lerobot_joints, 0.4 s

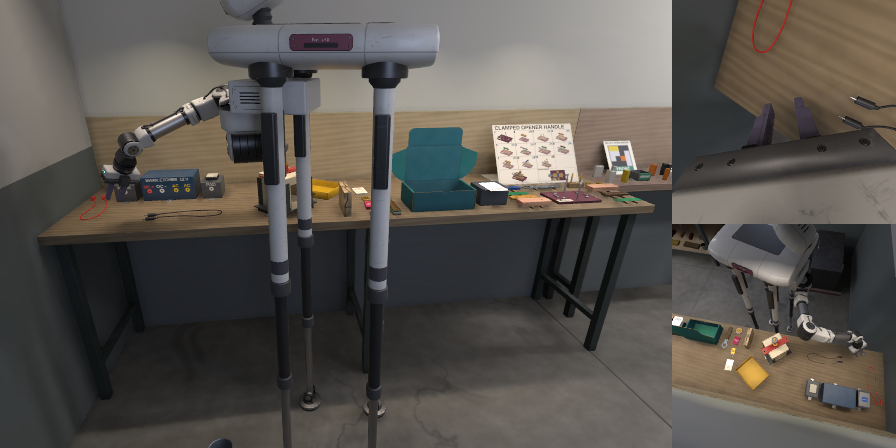R joints 66 106 -109 107 74 -47 -92, 814 -147 907, 50 -5 -87, -52 -81 -26, 29. Torso joints 661. Base. Camera -179 1101 1366, 13 -92 -38, -99 -14 0
{"j1.pos": 66.1, "j2.pos": 106.5, "j3.pos": -109.2, "j4.pos": 107.3, "j5.pos": 74.1, "j6.pos": -47.3, "j7.pos": -92.5, "grip.pos": 27, "t1.pos": 661.3, "forward.pos": 0.0, "left.pos": 0.0, "turn_left.pos": 0.0}

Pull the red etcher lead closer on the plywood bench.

{"j1.pos": 64.5, "j2.pos": 105.9, "j3.pos": -109.7, "j4.pos": 104.5, "j5.pos": 74.6, "j6.pos": -46.6, "j7.pos": -97.0, "grip.pos": 27, "t1.pos": 661.3, "forward.pos": -0.3, "left.pos": 0.1, "turn_left.pos": 0.0}
